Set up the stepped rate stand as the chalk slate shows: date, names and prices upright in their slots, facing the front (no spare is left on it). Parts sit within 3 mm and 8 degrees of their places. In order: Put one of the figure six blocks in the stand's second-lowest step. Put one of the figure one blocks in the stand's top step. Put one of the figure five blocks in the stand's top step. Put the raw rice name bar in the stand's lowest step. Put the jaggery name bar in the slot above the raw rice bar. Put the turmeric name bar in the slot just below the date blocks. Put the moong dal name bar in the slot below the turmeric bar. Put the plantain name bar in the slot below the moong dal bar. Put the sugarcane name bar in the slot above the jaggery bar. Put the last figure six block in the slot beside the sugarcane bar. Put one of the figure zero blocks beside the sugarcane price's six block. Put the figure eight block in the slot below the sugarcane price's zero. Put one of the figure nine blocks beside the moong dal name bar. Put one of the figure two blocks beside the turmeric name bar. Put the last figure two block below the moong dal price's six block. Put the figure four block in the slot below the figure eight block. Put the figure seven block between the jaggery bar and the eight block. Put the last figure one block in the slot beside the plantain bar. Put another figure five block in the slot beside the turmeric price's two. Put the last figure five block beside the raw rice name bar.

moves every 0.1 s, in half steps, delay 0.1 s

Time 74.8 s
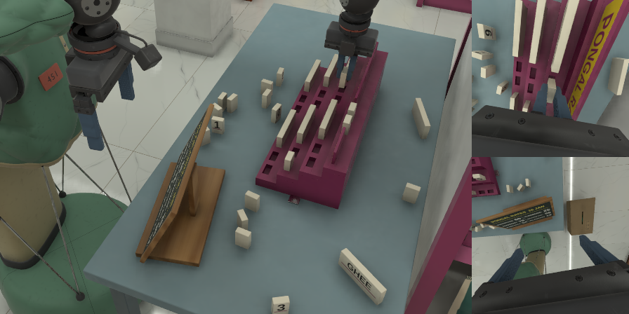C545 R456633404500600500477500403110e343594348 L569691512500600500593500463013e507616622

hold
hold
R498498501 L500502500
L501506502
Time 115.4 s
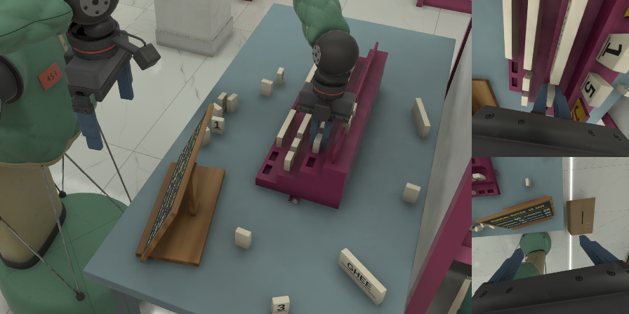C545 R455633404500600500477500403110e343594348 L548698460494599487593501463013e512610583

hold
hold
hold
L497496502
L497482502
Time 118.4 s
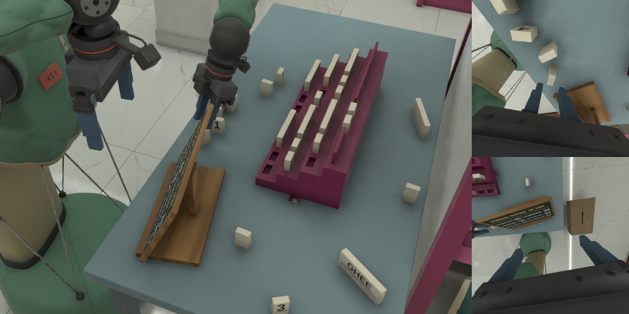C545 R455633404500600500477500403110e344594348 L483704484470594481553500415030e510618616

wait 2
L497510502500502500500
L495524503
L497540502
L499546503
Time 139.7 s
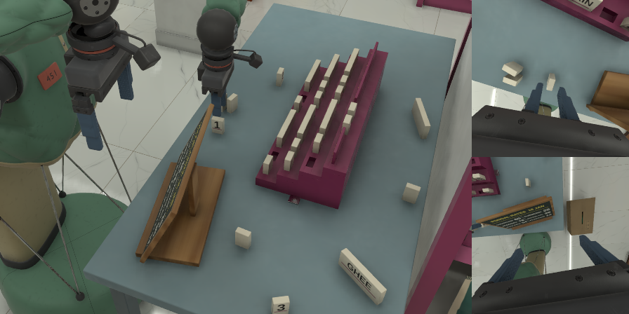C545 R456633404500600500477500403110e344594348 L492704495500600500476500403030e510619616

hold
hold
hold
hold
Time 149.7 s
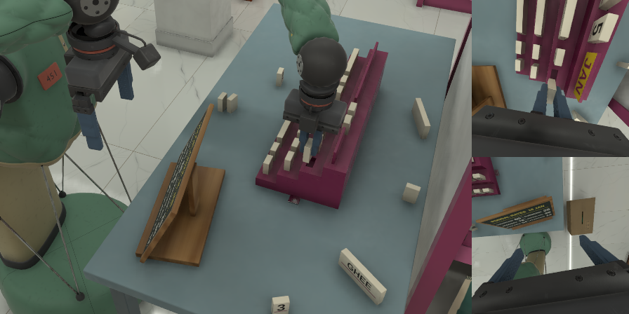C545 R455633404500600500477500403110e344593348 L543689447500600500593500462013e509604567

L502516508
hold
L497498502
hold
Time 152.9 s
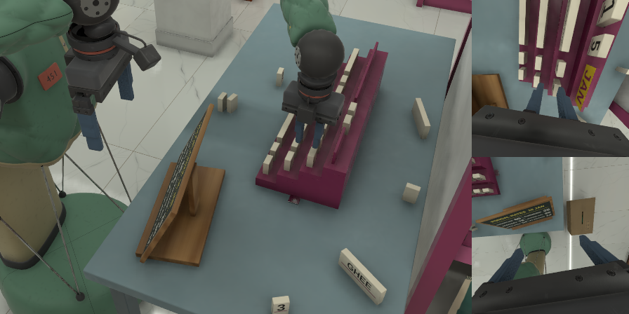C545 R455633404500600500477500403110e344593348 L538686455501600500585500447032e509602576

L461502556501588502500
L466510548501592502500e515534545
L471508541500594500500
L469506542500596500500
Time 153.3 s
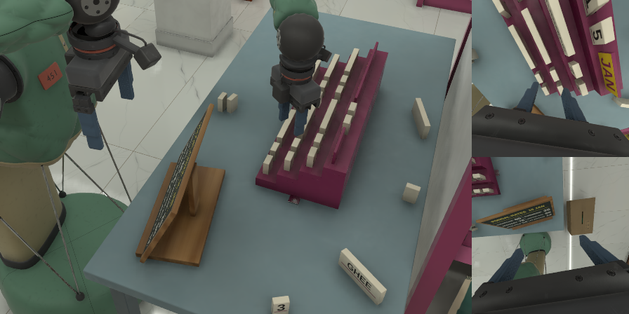C545 R456633404500600500477500403110e344594348 L531687465500600500535500406046e511608588

L469504542500594500500
L472504542500594500500
L472506540500594500500e512538535
L472506540501594502500e511536533
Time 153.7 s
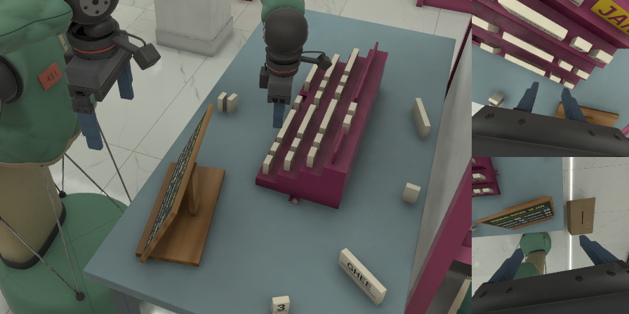C545 R455633404500600500477500403110e343594348 L525689473500600500468500405046e513615598

L472506540500594500500e509536534
L471506541500594500500e509540534
L471506541500596500500e507538535
L471506541500596500500e506538534
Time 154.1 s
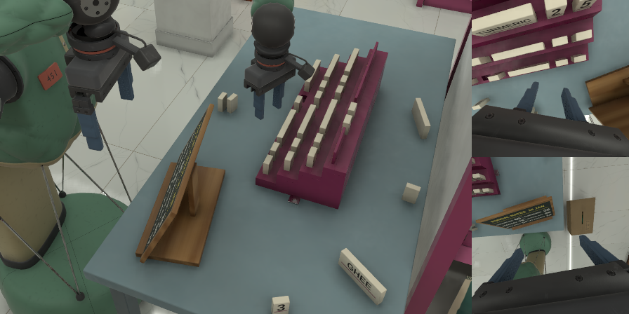C545 R455633404500600500477500403110e343594348 L520691481500600500415500447046e514621607

L472506540500594500500e505538532
L471506541501594502500e503536533
L471506541501596502500e502534531
L472504540500594500500e501532532
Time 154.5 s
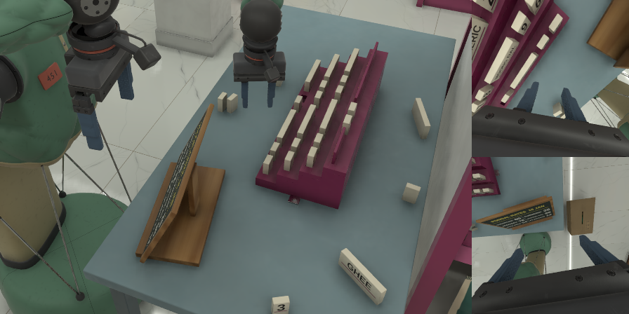C545 R456633404500600500477500403110e343594348 L514692489500600500401500512046e514627615

L471506541500596500500e501534532
L471506541500594500500e499534533
L471506541500596500500e498534532
L471508541500596500500e497534534
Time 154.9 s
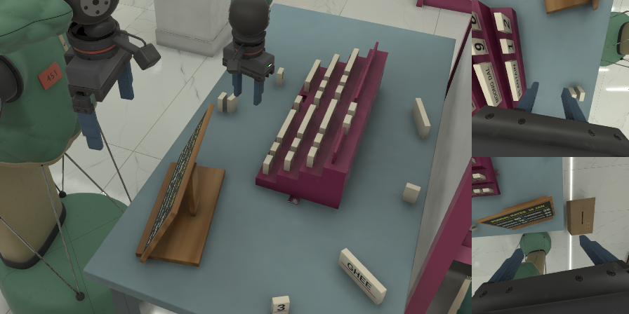C545 R455633404500600500477500403110e343594347 L508694497500600500431500572046e513634623

L472506540500594500500e496528528
L472506540500594500500e495530531
L468508544500596500500e492532537
L465508551500594500500e489534539
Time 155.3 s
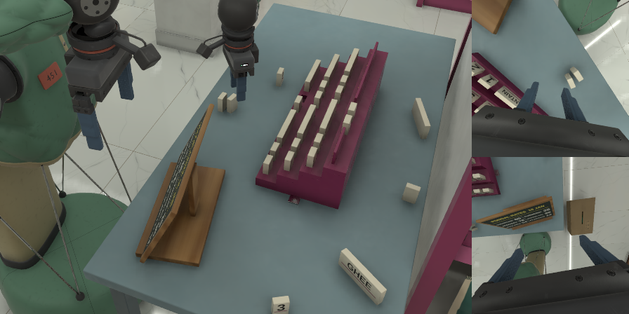C545 R455633404500600500477500403110e343594347 L502696505500600500492500600046e511639631

L461512556500584500500e484530544
L457518561501568502500
L463526552501546502500
L479530531500522500500
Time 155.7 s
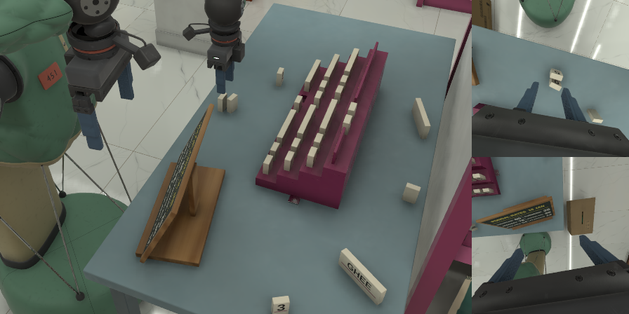C545 R455633404500600500477500403110e343594347 L495700516500600500541500591046e507645642

L491526512
L496514505
hold
hold
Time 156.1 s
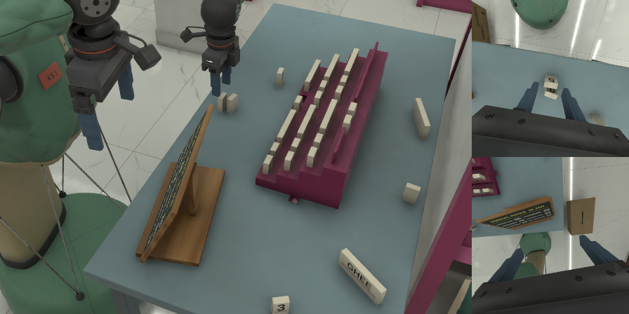C545 R456633404500600500477500403110e344594347 L494704518500600500543500590046e507647643

hold
L501508502
L501524502500498500500
L501536502500496500500
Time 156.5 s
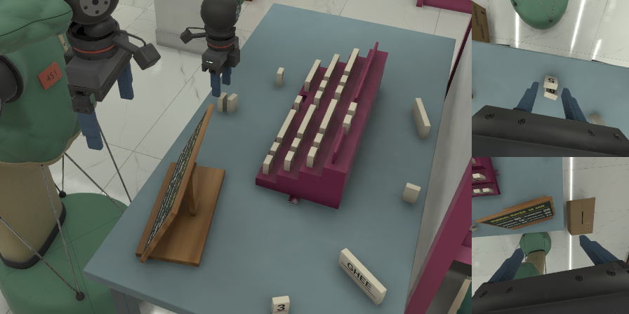C545 R455633404500600500477500403110e344594347 L494706518500600500543500590046e507648643

L499542503e505522497
L499534503e504516495
L497526502500500500460
L498512501500500500460
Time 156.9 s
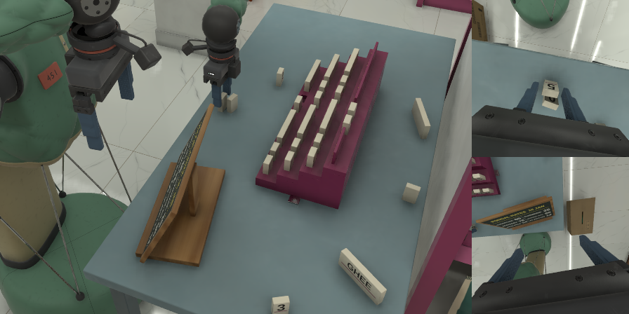C545 R456633404500600500477500403110e344594347 L494714518500600500542500591046e508652643

L499504503500500500460
L499498503500500500466
L498494504
L498472501
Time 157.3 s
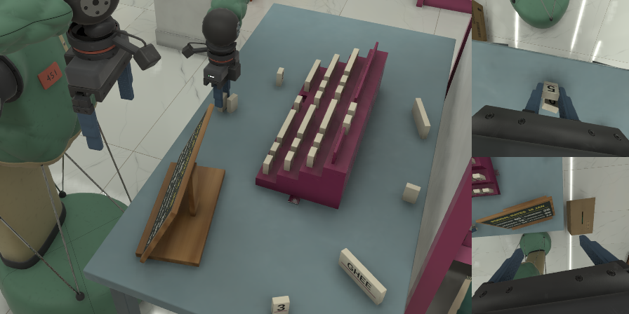C545 R455633404500600500477500403110e344594347 L494714518500600500542500591029e508652643

L501446502
L505414501e493458500
L518398503e490452503
L560426506e491472505
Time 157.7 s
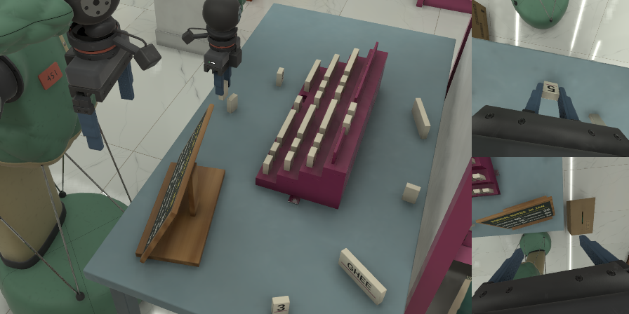C545 R455633404500600500477500403110e343594347 L496699518500600500542500591029e506644643

L603468509500498500500
L627504513500496500500
L628514512499494498500e505520497
L630518511e508516490
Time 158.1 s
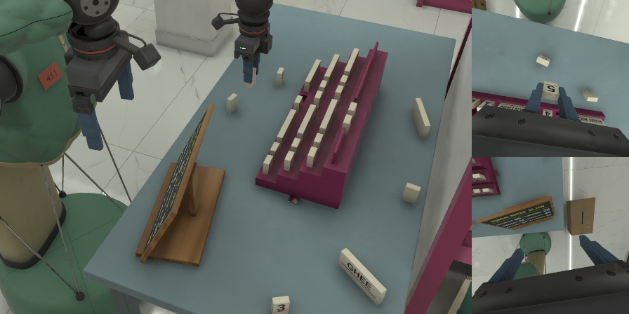C545 R456633404500600500477500403110e344594347 L519697520499600500539501592029e506646645

L624518510501496497500
L615520509501496497500
L597524510
L558530507
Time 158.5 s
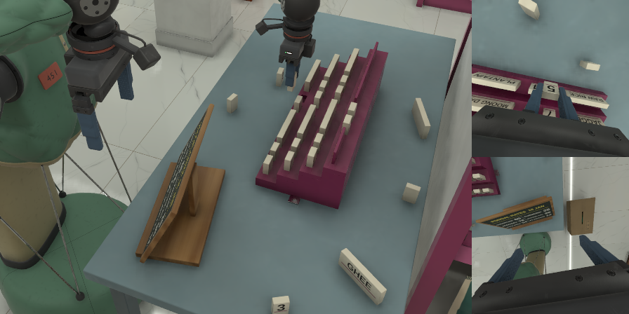C545 R456633404500600500477500403110e343594347 L543701521499600500537500593029e508649642

L528532504
L507520503
hold
hold
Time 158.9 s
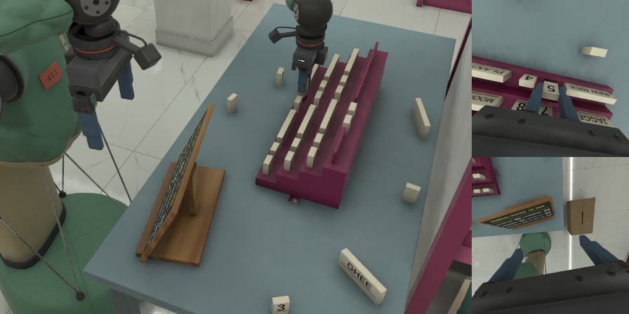C545 R455633404500600500477500403110e343594347 L547706522500600500537500593029e508652642

L498498501
hold
hold
hold
L499498503
hold
hold
L498498501
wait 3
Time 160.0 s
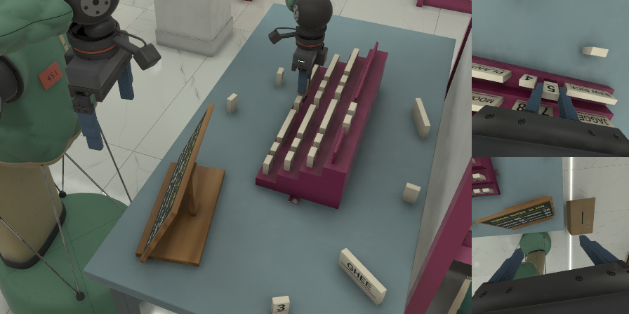C545 R456633404500600500477500403110e343594347 L547706521500600500537500593029e508652642

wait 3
L498502501
L498506501
L497516502e505506492
L498522504e502504496
L499522503e504512495
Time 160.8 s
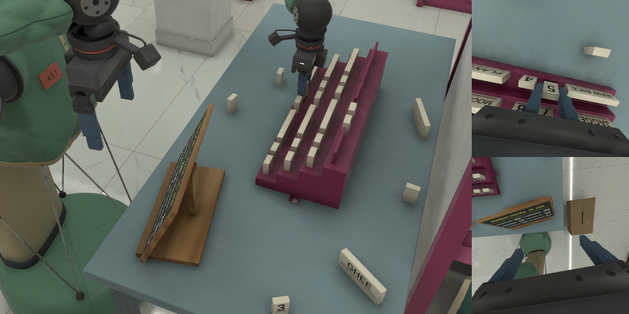C545 R456633404500600500477500403110e343594347 L546709521500600500537500593029e508652642

L499516503e504514495
L498508501
hold
hold
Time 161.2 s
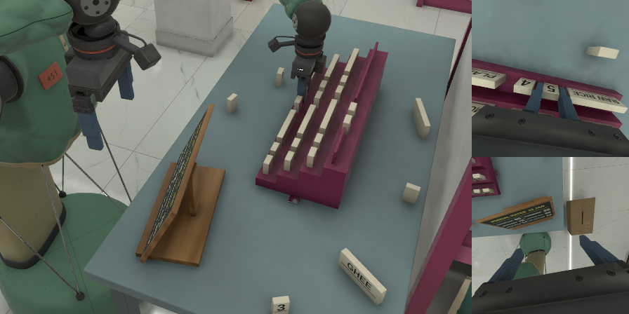C545 R455633404500600500477500403110e343594347 L547712521500600500537500593029e508653642

hold
L499500503500498500510
L499500503500498500507
L499500503500500500500
hold
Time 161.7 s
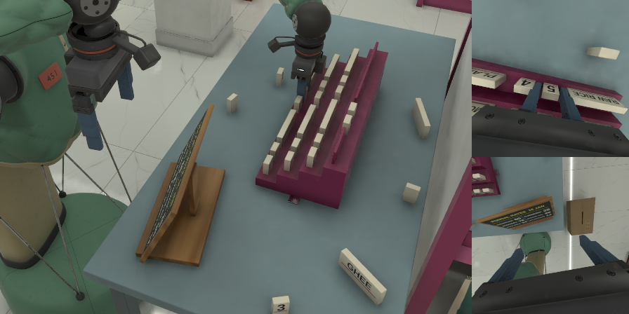C545 R456633404500600500477500403110e343594347 L547712521500600500536500593037e509654642

L497482502
L497458502
L498426501
L499392503
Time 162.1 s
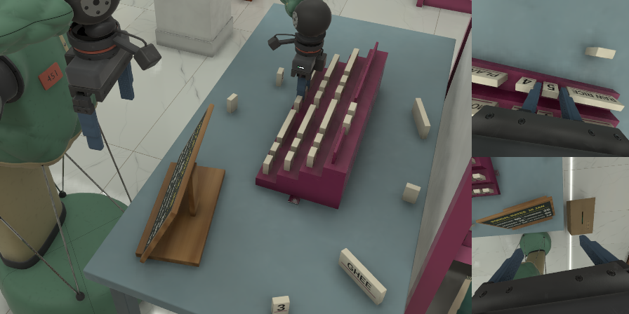C545 R456633404500600500477500403110e343594347 L546707521500600500537500593036e508651642

L499372503e497446488
L498364501e496440486
L498368501500500500540e497444483
L499384503500500500540e499456482
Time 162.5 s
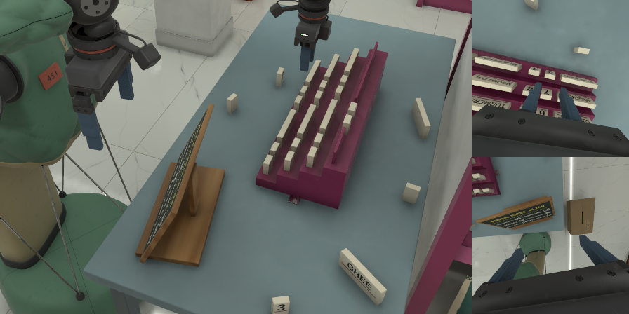C545 R455633404500600500477500403110e343594347 L546681521500600500537500593036e507639640

L499408503500500500540e500466484
L499436503500500500540
L499464503500500500535
L498482501
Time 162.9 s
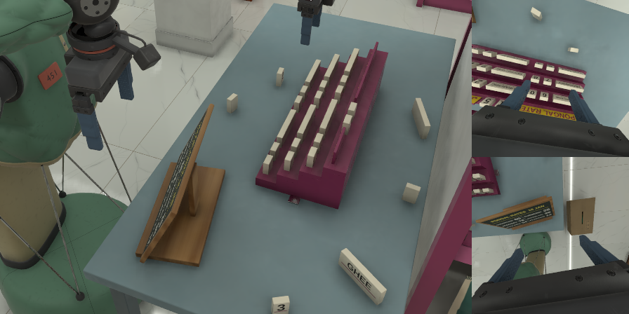C545 R455633404500600500477500403110e343594347 L547664521500600500537500593077e506633639

hold
L498498504
hold
hold
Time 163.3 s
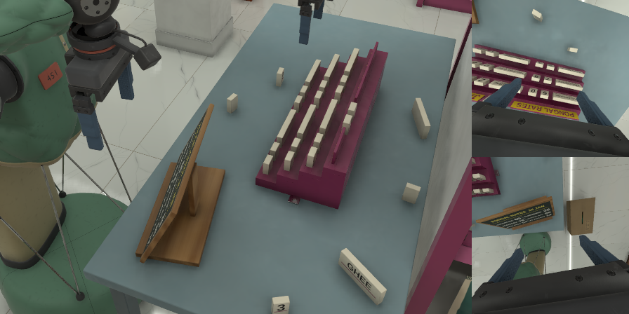C545 R456633404500600500477500403110e343594347 L547663521500600500537500593110e506633639

hold
hold
hold
hold
